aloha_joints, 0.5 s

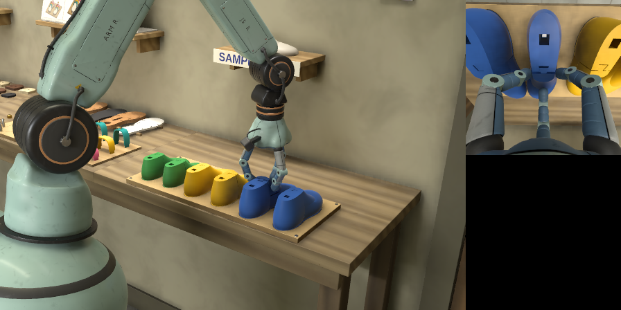R joints 24 17 115 9 36 -92, 386 -174 69, 6 0 -100, 49 87 3, 39, tips 0 -30 146, 26 15 146, -19 11 144. Torso joints 205. Base. Camera -596 -747 552, 77 53 -35, 57 -82 3
[0.419, 0.296, 2.010, 0.160, 0.625, -1.598, 0.27, 0.000, -0.030, 0.146, 0.026, 0.015, 0.146, -0.019, 0.011, 0.144, 0.205, 0.000, 0.000, 0.000]

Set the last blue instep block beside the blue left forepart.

[0.420, 0.304, 2.012, 0.168, 0.616, -1.606, 0.37, 0.000, -0.037, 0.146, 0.032, 0.018, 0.146, -0.028, 0.016, 0.145, 0.205, 0.000, 0.000, 0.000]
